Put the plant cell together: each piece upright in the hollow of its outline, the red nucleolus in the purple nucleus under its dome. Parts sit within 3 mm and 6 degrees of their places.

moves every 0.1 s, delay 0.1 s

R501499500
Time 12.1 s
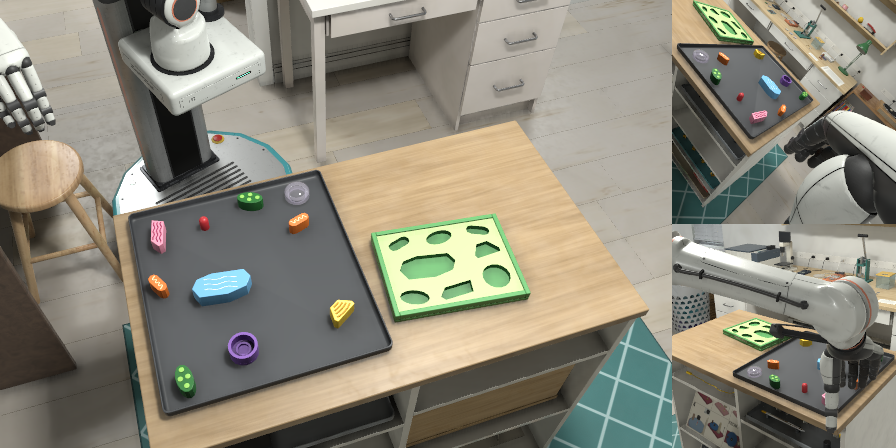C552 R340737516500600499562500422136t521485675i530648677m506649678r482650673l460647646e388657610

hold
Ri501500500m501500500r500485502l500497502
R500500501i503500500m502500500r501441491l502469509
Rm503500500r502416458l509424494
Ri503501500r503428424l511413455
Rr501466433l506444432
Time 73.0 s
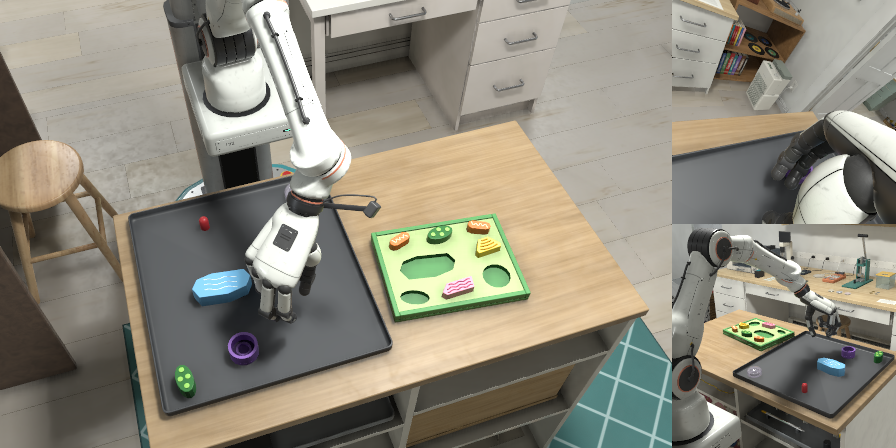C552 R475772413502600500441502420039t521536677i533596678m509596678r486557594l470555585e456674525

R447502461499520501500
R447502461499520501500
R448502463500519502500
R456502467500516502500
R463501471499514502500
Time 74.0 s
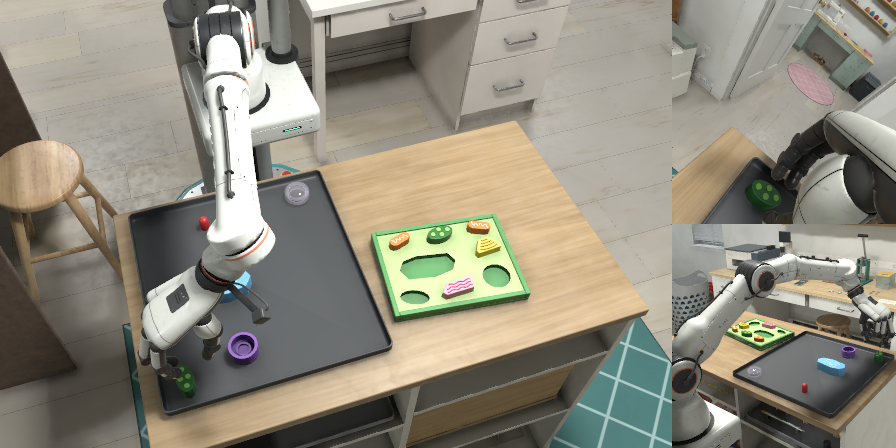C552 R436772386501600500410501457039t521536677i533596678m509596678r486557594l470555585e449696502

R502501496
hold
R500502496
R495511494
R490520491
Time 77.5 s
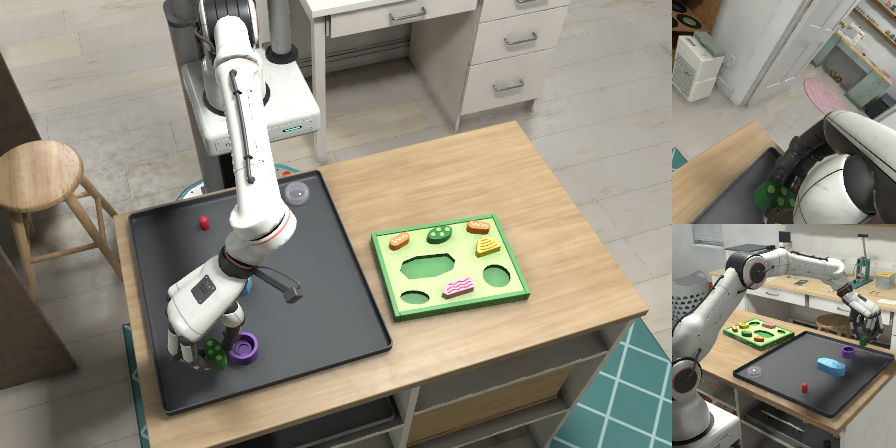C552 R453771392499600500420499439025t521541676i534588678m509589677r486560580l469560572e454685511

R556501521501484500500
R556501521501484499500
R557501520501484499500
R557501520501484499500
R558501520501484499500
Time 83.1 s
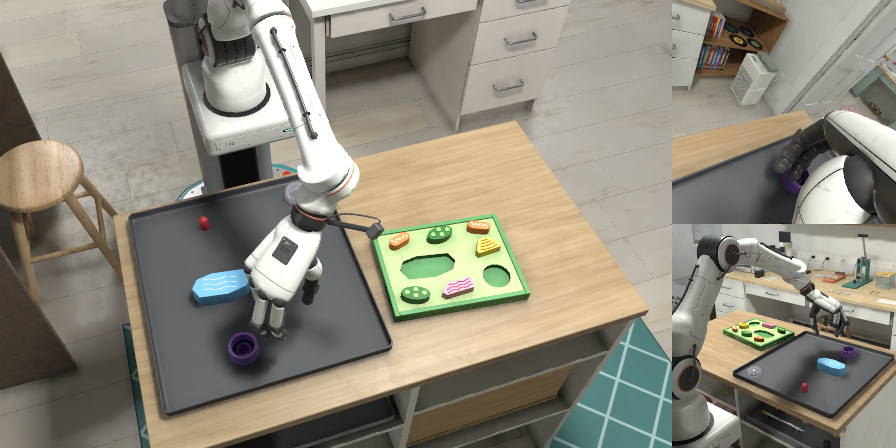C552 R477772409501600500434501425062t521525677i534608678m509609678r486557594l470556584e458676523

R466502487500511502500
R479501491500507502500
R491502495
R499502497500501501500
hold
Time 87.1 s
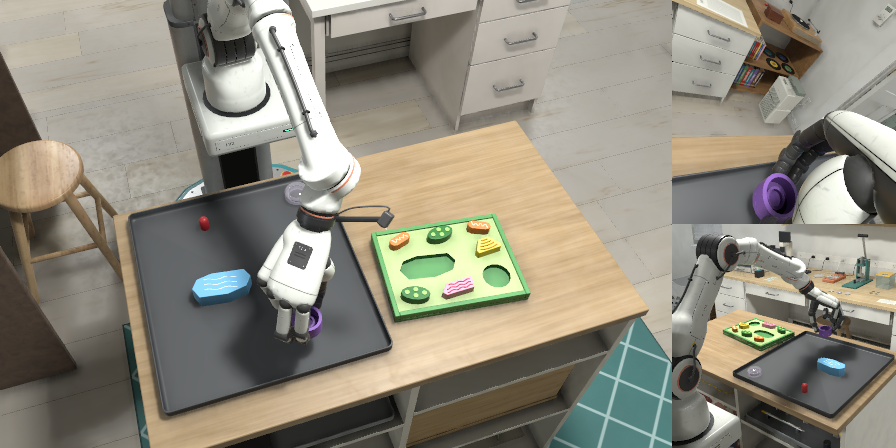C552 R491771408498600500464499407049t522531677i534602677m509602677r486561579l469559572e460675525

R561502515501474498500
R560502516501474498500
R561501517501473498500
R559501517501474498500
R560501518500474498500
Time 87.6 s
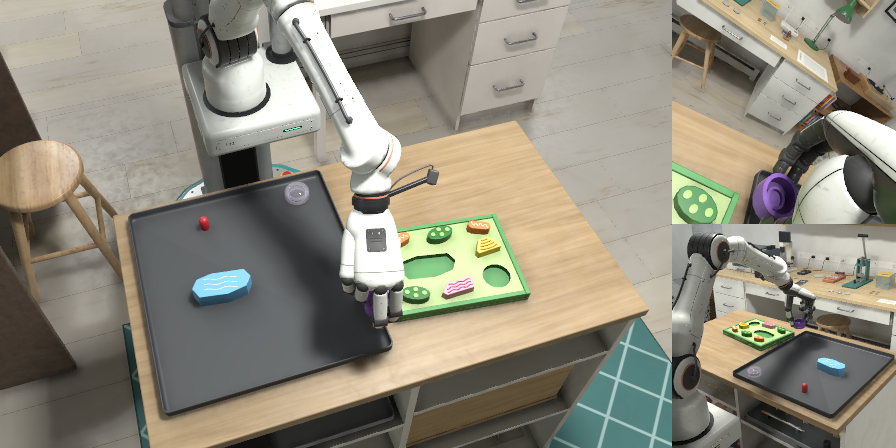C552 R524771419498600500514500401049t522531677i534602677m509602677r486561579l469559572e466675528

R557501518500475498500
R554501518501476498500
R552501518501477498500
R551502518501477498500
R552503519501476498500
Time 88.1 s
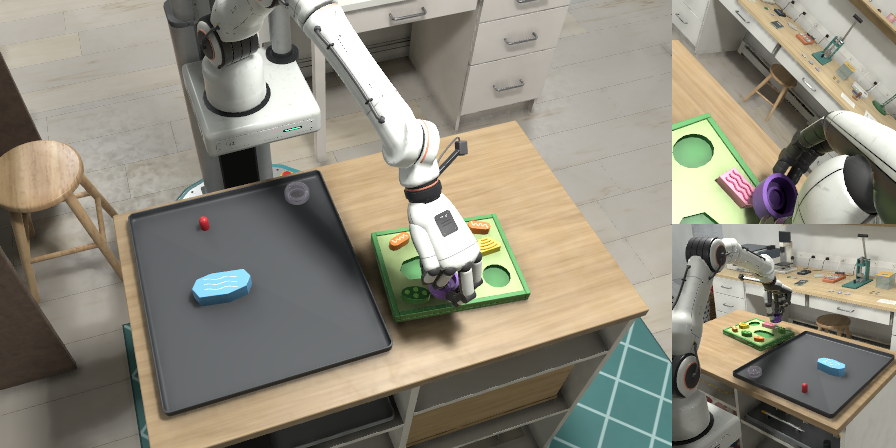C552 R555771431498600499558500418049t522531677i534602677m509602677r486561579l469559572e474679528

R551505519501477498500
R544507517501480498500
R534508513501484498500
R520507507501490498500
R509506501501496498500
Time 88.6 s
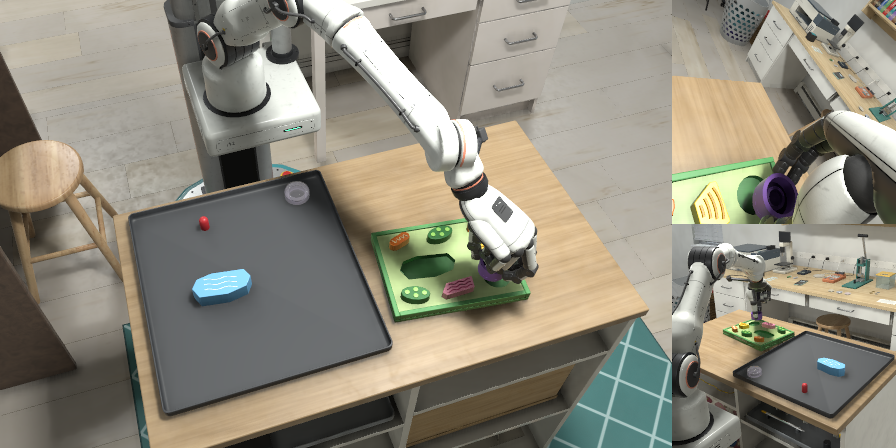C552 R579773442498600499585501447049t522531677i534602677m509602677r486561579l469559572e483687525

R503504498
hold
R501502498501500499500
hold
R500501497
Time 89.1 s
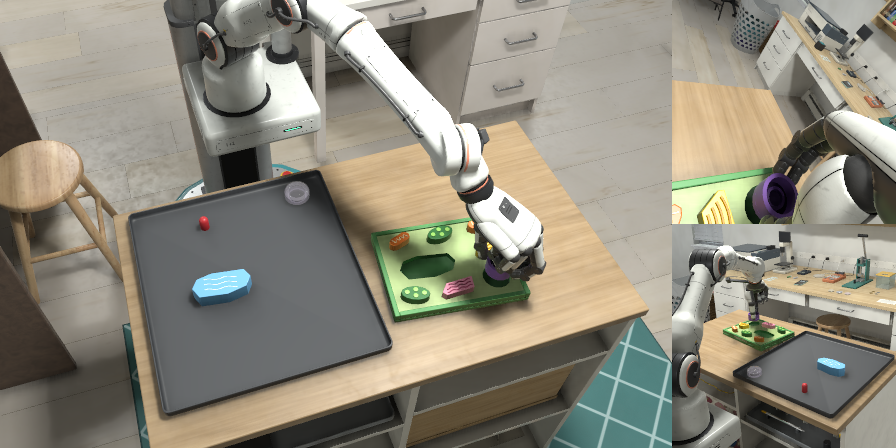C552 R582775443500600499587500450049t522531677i534602677m509602677r486561579l469559572e484689524

hold
hold
R501508498
R501514498500499501500
R501516497
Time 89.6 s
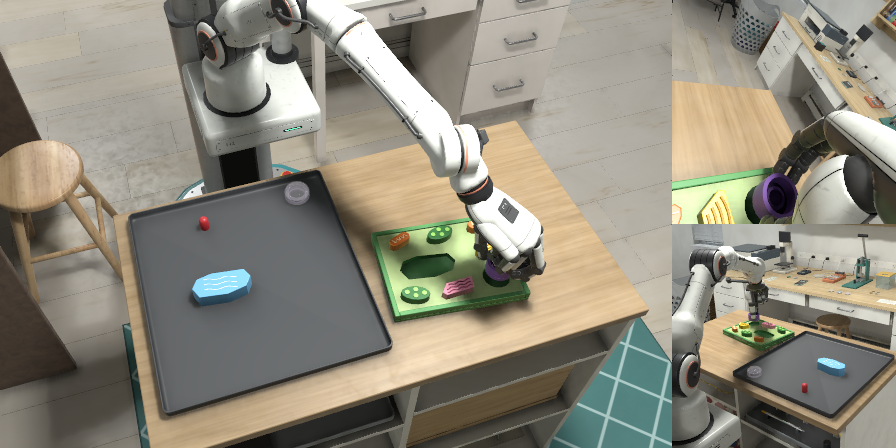C552 R582776443500600500587500450049t522531677i534602677m509602677r486561579l469559572e484689524

R501512497
R500511498
R500510498
hold
hold
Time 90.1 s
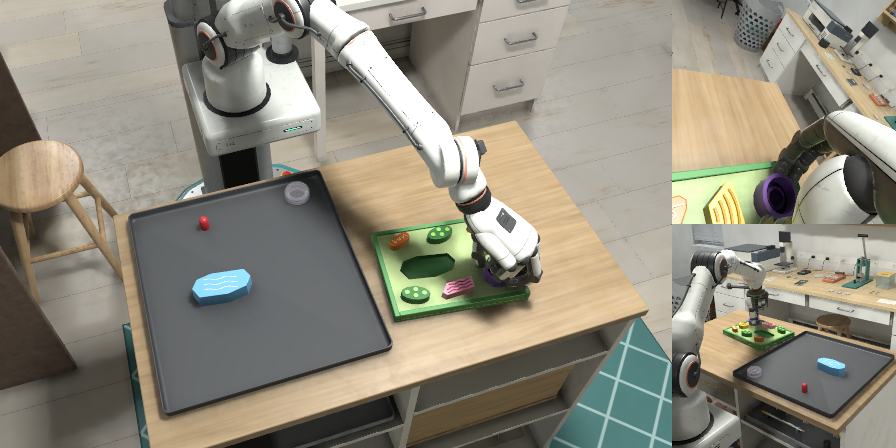C552 R582782443499600500587501451049t522531677i534602677m509602678r486561579l469559572e485691523

hold
hold
Rt500507499i500497500m500497499
Rt500502500i500499500m500499500
Rt500499500i500501500m500501500
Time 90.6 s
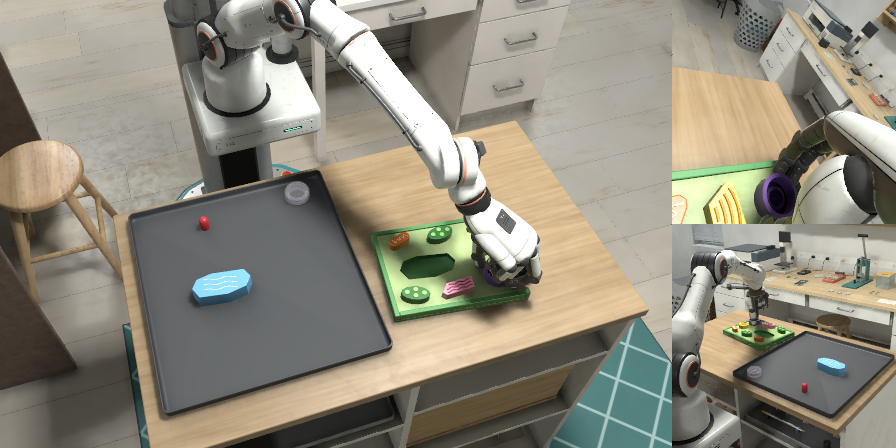C552 R582783443499600499587500451049t522531677i534602678m509602678r486561579l469559572e485691523

Rt500499500i500501500m500501500
Rt500498500i500502500m500502500
Rt500498500i500502500m500502500
Ri500502500m500502500
Rt500498500r500499502l500499502
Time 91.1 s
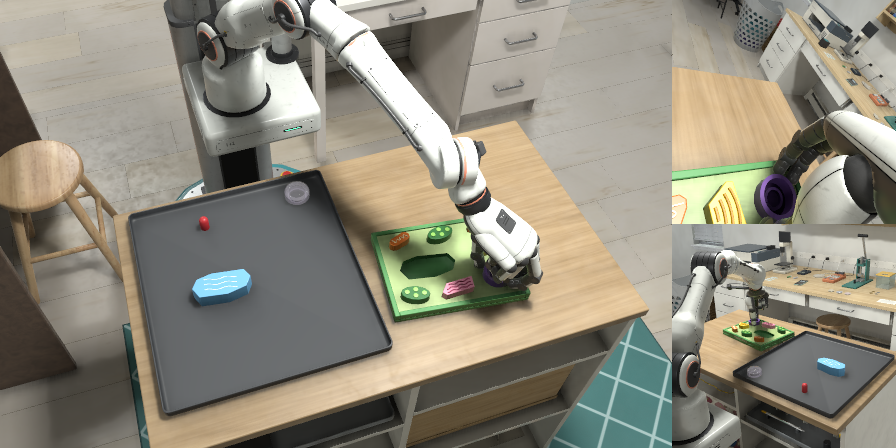C552 R582783443499600499587500451054t521529677i534604678m509604678r486561579l469559572e485691523

Rr500495505l501497507
R501494498r500499507l501498505
R499486498r500499505l501498508
R493478497500501500500r500502507
R485478497500503500500t500498500i500503500m500503500l501499506
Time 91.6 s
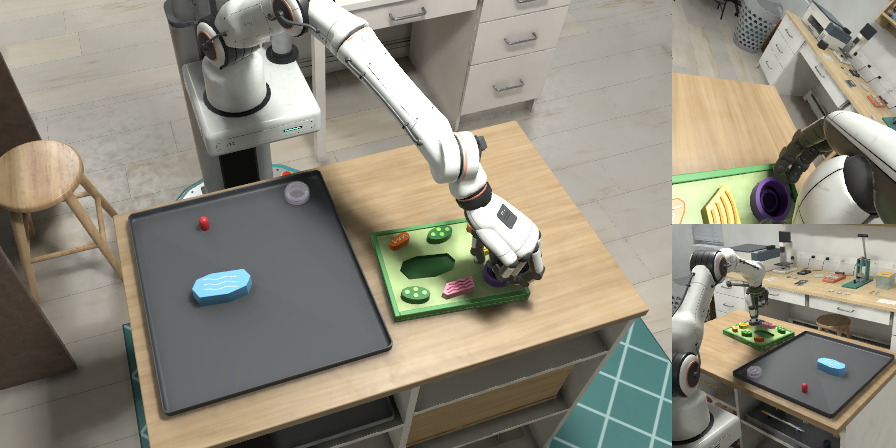C552 R581778443499600499587500451057t521527677i534605678m509605678r486559586l469556579e484690523

R471483497500505500500t500497500m500504500r500500503l501500502
R456492497500507500500r500499502l501500502
R446498497501510500500r500499502
R440501498501511501500
R437502498501511501500r500499502
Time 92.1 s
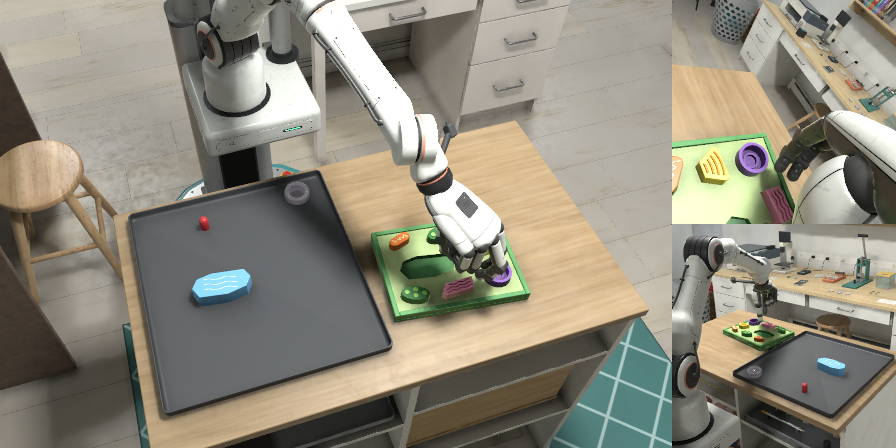C552 R556771442500600499578499438063t521524677i534608678m509609678r486558592l470556584e470674531

R439502498501511501500
R437502497501511502500
R436502498501511502500
R436502498501511501500
R437502498501511501500
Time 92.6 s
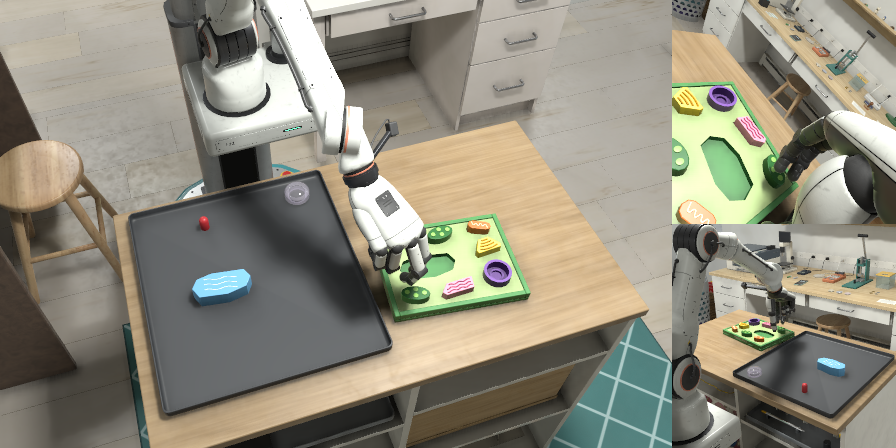C552 R525771441501600499565499424063t521524677i534608678m509609678r486557593l470556584e457666539

R436502497501511502500
R438502497501511502500
R438503497501510502500
R436503497501511502500
R437502498501511501500
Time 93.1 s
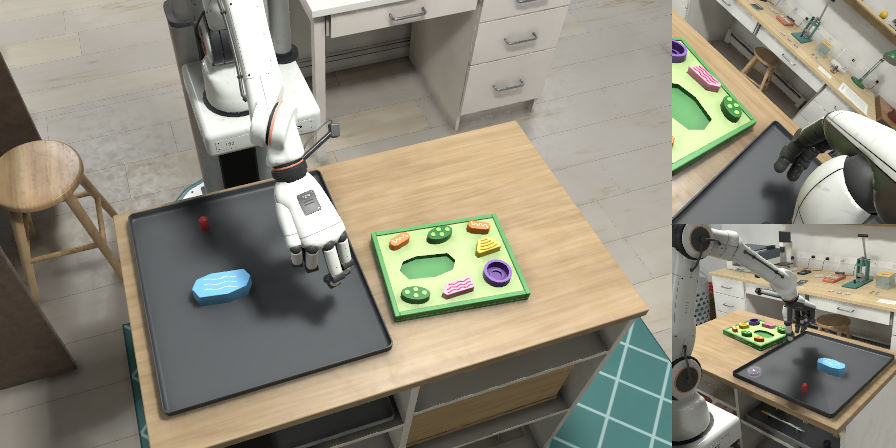C552 R490771440501600499548499412063t521524677i534608678m509609678r486557593l470556584e446661548

R438502498500511501500
R436502497500511502500
R438502497501511502500
R442502497501511502500
R449501498501509502500
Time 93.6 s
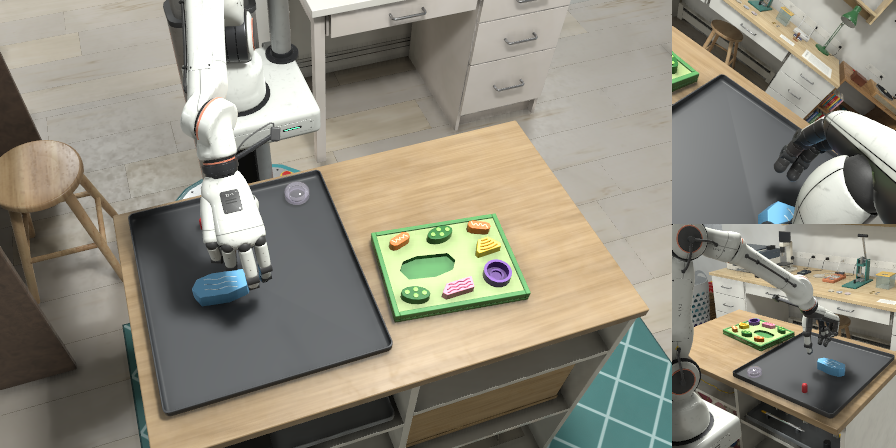C552 R456772439501600499528499404063t521524677i534608678m509609678r486557593l470556584e439659554

R463501498501506502500
R477502497500504502500
R489502497500502502500
hold
hold
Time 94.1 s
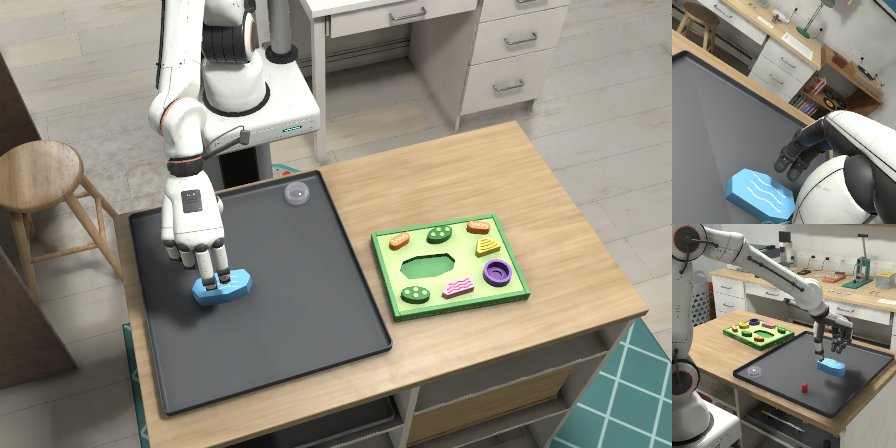C552 R441772439500600500519499402063t521524677i534608678m509609678r486557593l470556584e436658555

hold
R502510493
R503520488499500500500
R503526487
R502524490t500502500i500498500m500497500
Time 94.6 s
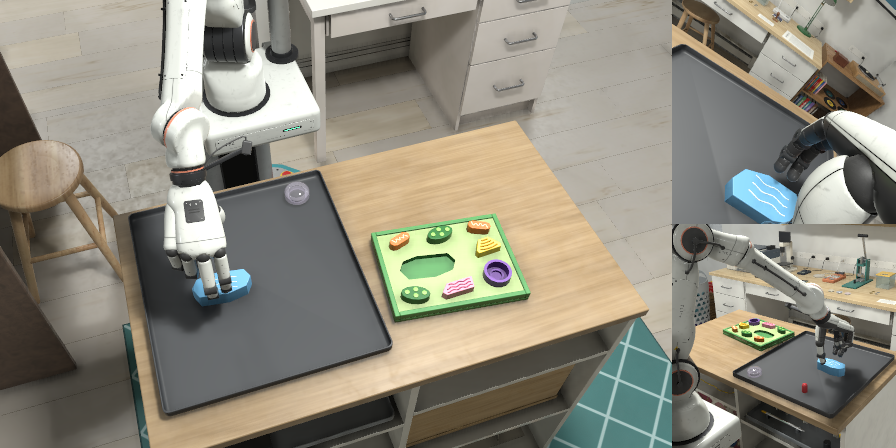C552 R442779435500600499519499402063t521524677i534608678m509609678r486557593l470556584e436660548

R501520494499500500500t500504500i499499500m500498500
R501515497t500502500i500498500
R501508499t500504499i500499500m500499500
Rt500499500
R501500498t500499500
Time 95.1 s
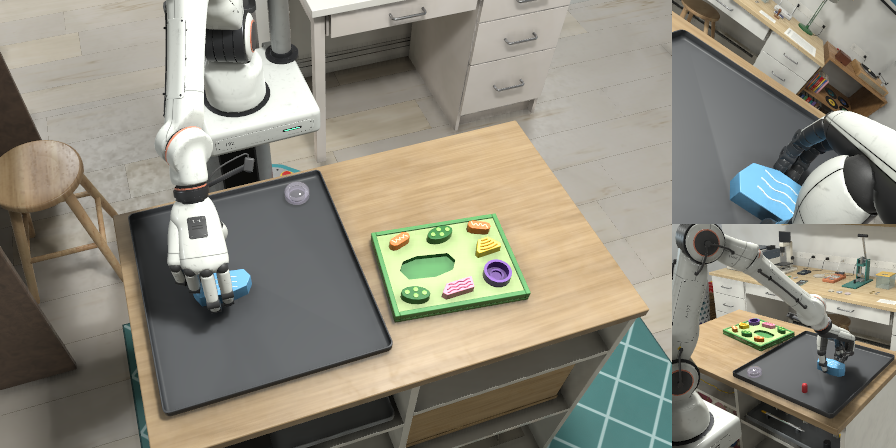C552 R442785434500600498519498402057t522528676i534606678m509607678r486557593l470556584e436662544

Rt500501500i500498500m500498500
Rt500505500i500492500m500495500
Ri500496500
Rt500504500i499500500m500495500
Rt500501500i500499500m499500500
Rt500505499i500496499m500498499r500500499l500500499
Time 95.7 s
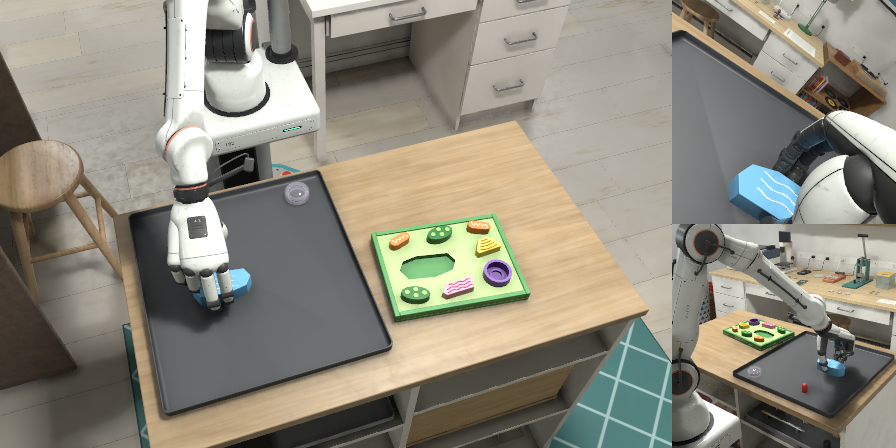C552 R442785434500600498519498402052t522529677i534603678m509603678r486557593l470556584e436662544

Rt500510498i500494499m500496498r500500496l500500496
Rt501513498i499493499m500494498l501500496
Ri499494499r500500496l501501496
Rr499500496l501501496
Rm500494499r499500496
Rr500501496l500501497
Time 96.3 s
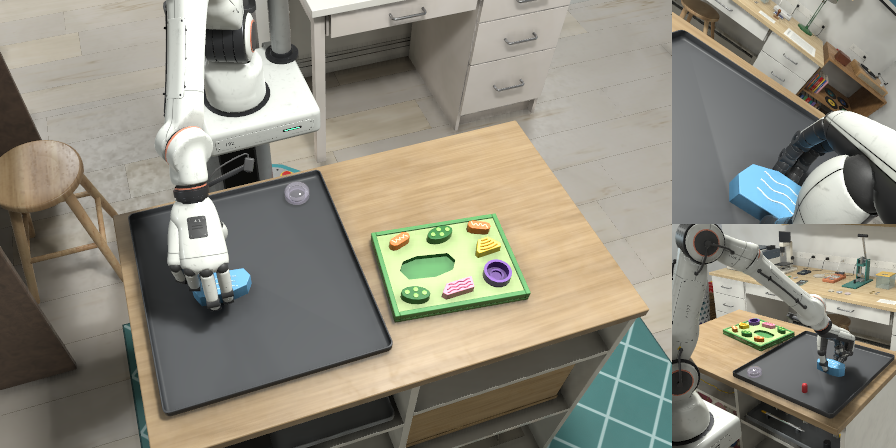C552 R442785434500600498519498402049t521531677i534602678m509602677r486557587l470557578e436662544

Rr500501496l500501497
hold
Rr500501496l500501497
hold
R502500499
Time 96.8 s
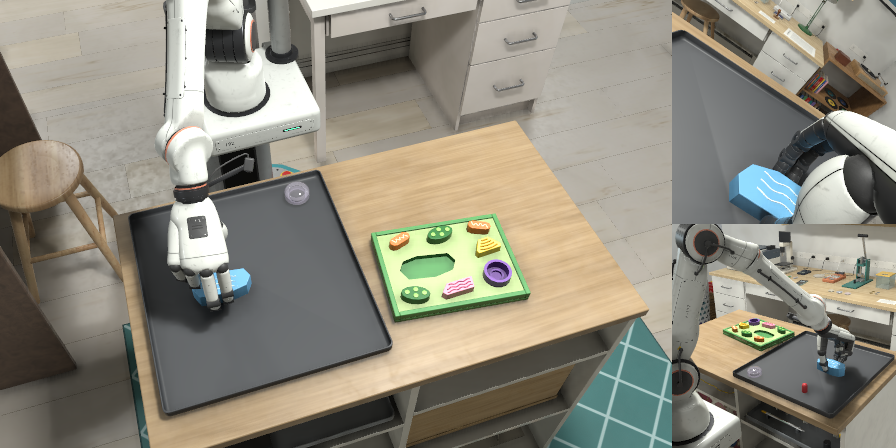C552 R442785434500600498519498402049t521531677i534601678m509602678r486558582l469558574e436662544

Rr499502498l500501499
hold
hold
R501490498
R502479498
R507470499
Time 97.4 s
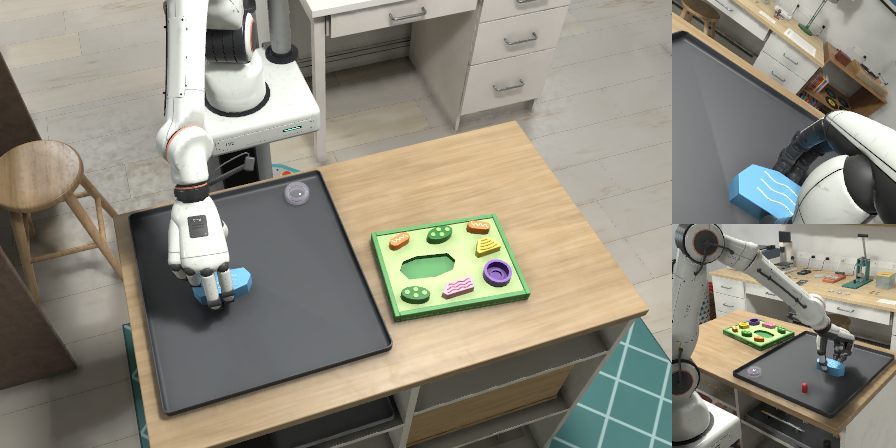C552 R442784435500600498519498402049t521531677i534601678m509602678r486560580l469560572e436661545

R514469500
R526477501
R536488502501501500500
R542498502
R544500503
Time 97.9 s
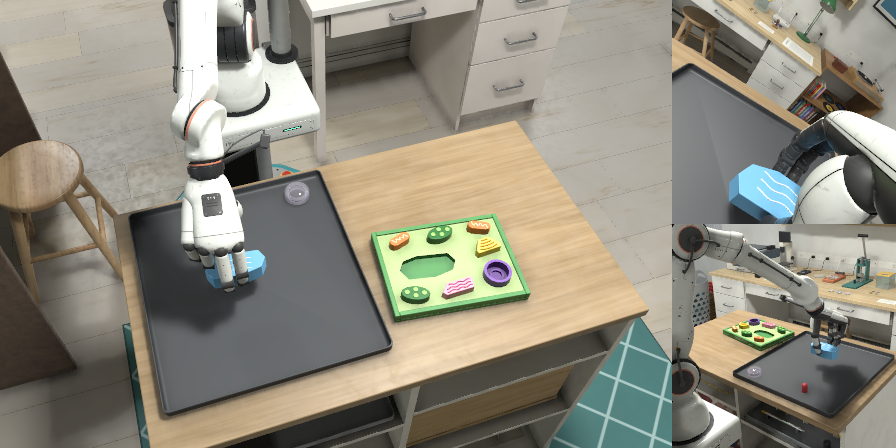C552 R452771436500600498518498402049t522531677i534601678m509602678r486560580l469560572e438659553

R546501504
R546500504501501500500
R550501504
R553501504
R555501504500501499500
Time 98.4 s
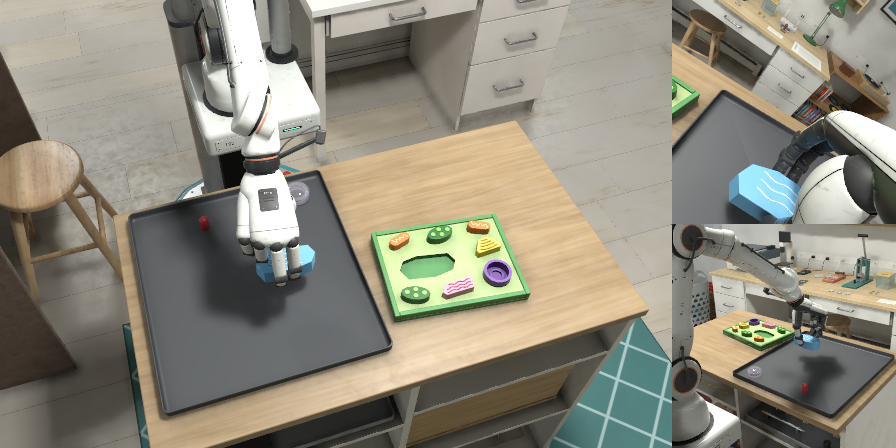C552 R478770439499600499517499401049t522531677i534601678m509602678r486560580l469560572e443659553

R557501505
R560501505
R560501505500501499500
R560501505
R561501505501500499500
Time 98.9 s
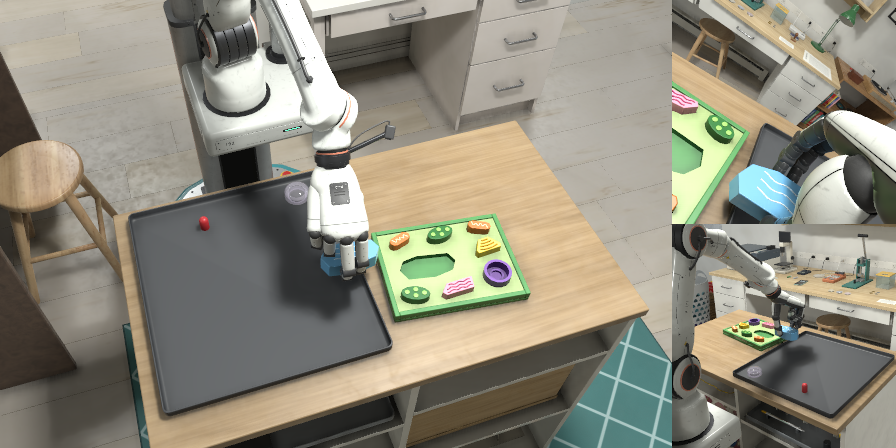C552 R509770443499600499515499401049t522531677i534601678m509602678r486560580l469560572e453662549

R560502504501500499500
R556504504500501499500
R548507504
R536508503
R522507501
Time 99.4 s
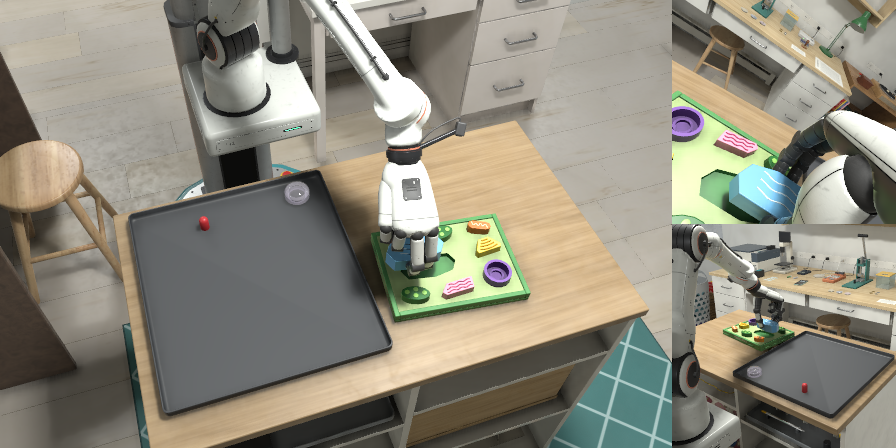C552 R541772447499600500513500401049t522531677i534601678m509602678r486560580l469560572e468668543

R509505499500500499500
R502502498
hold
hold
hold
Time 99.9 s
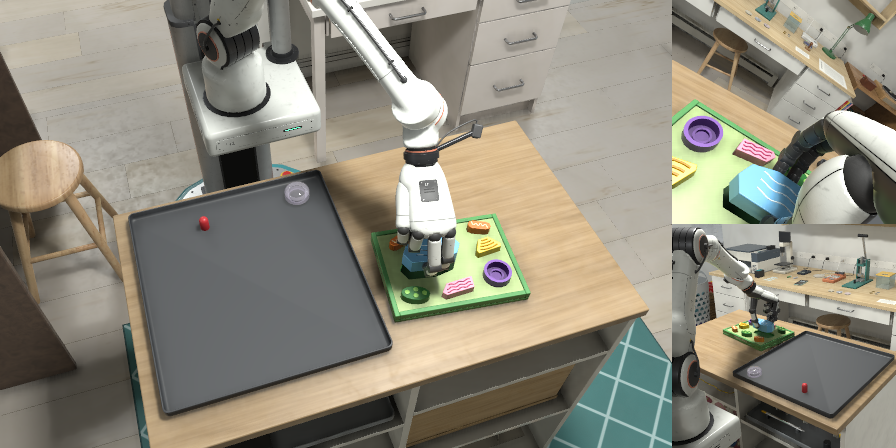C552 R547774448500600500513500401049t522531677i534601678m509602678r486560580l469560572e471670541

R500501498
hold
R499502497
hold
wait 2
R501507499500500501500
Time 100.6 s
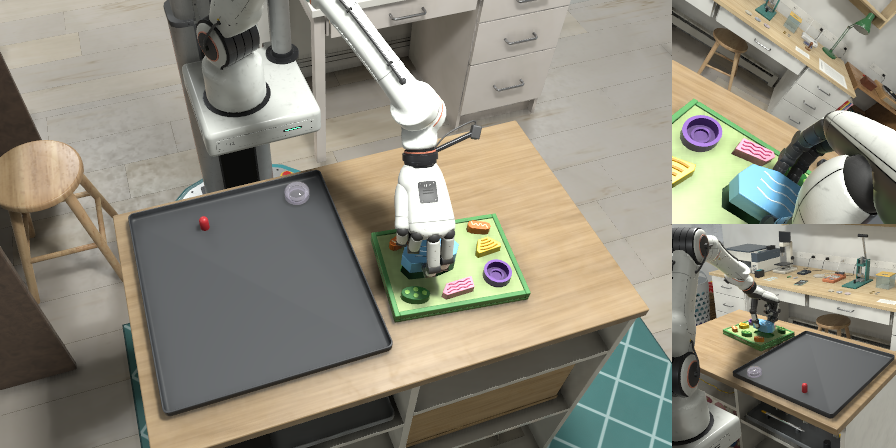C552 R546774448500600500513500401049t522531677i534601678m509602678r486560580l469560572e471670541

R501514500
R501515499
R500512498499500500500
R500511498
R500510499
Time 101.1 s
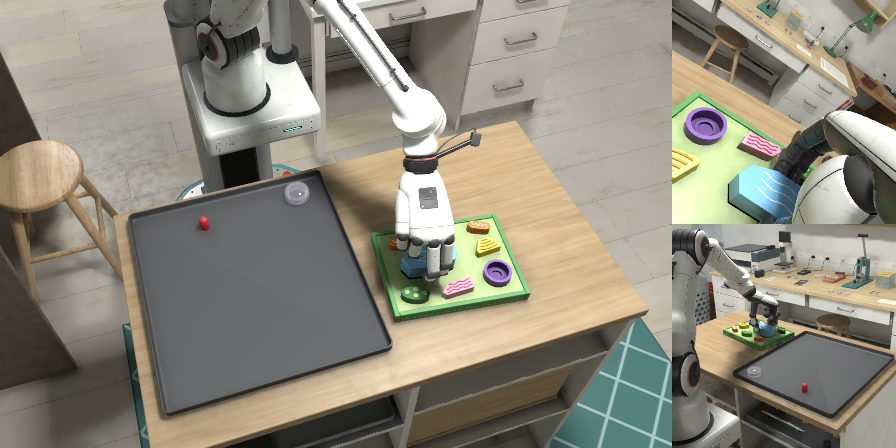C552 R547780448499600499513499401049t522531677i534601678m509602678r486560580l469560572e473672540

R500506499
R500502498
hold
hold
Rt501509499i499495500m500496499
Rt500503500i500498500m500499500
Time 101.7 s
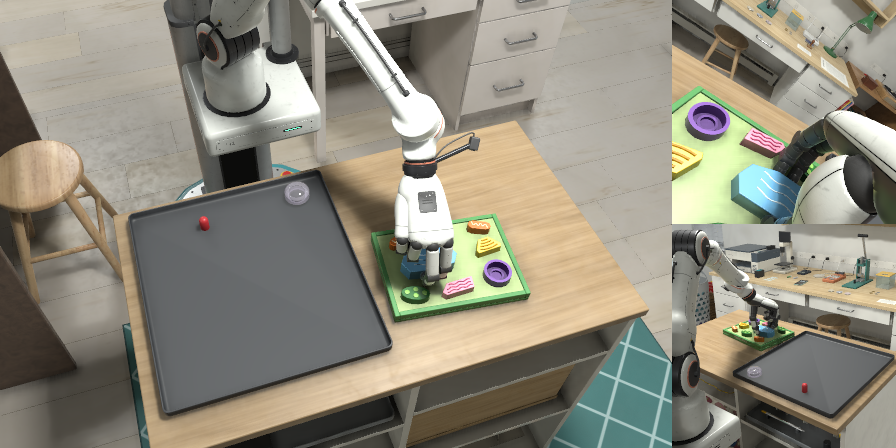C552 R547782448499600499513499401049t522531677i534601678m509602678r486560580l469560572e474672539

Rt500499500i500501500m500501500
Rt500499500
Rt500498500i500502500m500502500
Rt500498500i500503500m500503500
Rt500497500i500503500m500503500
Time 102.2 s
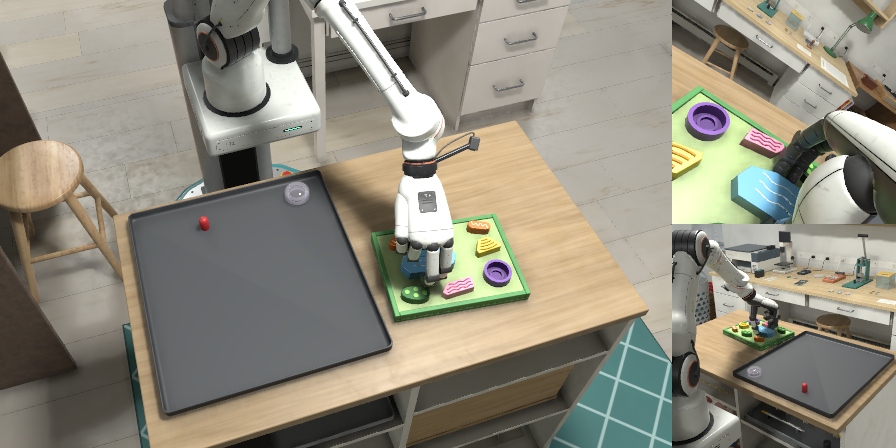C552 R547782448499600499513499401054t521528677i534603678m509604678r486560580l469560572e474672539

Rr500499502l500499502
Rt500499500r501496504l500500504
Rr500498508l500498505
Rr500499506l501497508
R500494498r500500505l501498505
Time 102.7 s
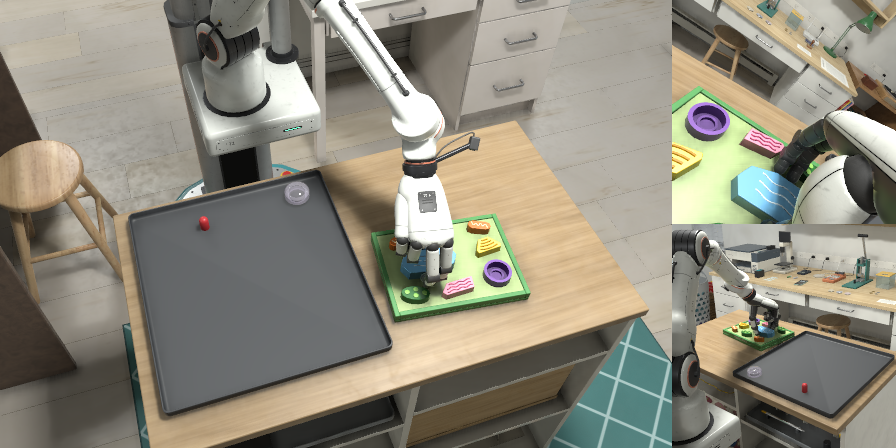C552 R547782448499600499513499401058t521526677i534606678m509606678r486557586l468558577e474672539

R499486499501501500500r500500503
R492479500500504500500r500500503l501500502
R483478502500508500500t500504500i500497500m500497500r500500505l501499504
R468484506500515500500t500509500i500492500m500491500
R454493510501521500500t500513500i500488500m500488500
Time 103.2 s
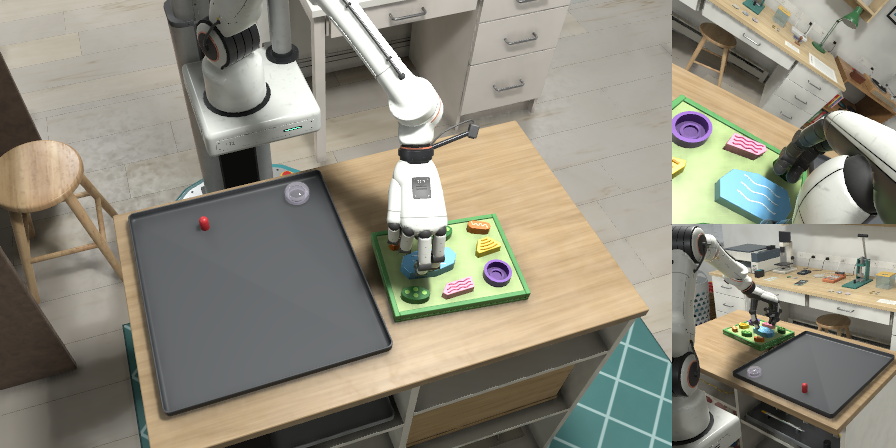C552 R541773449500600499504499400055t521528677i534604678m509605678r486557592l470556584e470669543

R444499513501525500500t500512500i500488500m500488500
R439501514501528501500t500501500i500499500m500499500
R439502514501529501500t500504499i500498499m500497499r500500499l500500498
R438502514501529502500t500502500i500497500m500497500r499500500l500500499
R438502514501529502500t500505500
